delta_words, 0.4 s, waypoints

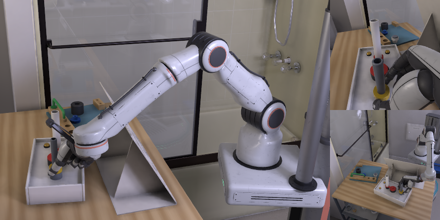R -308 795 1272, -58 80 14, 23 -1 97, 22, tips 21 35 176, 21 96 178, 9 61 105, -14 58 94, -31 55 84. Base. Camera 886, 2 42 91, 100 -4 0

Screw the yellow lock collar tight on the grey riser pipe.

R right 0 tipaway 0 close 3t500503500i500497500m500500500r500500499l501500499 B500500499
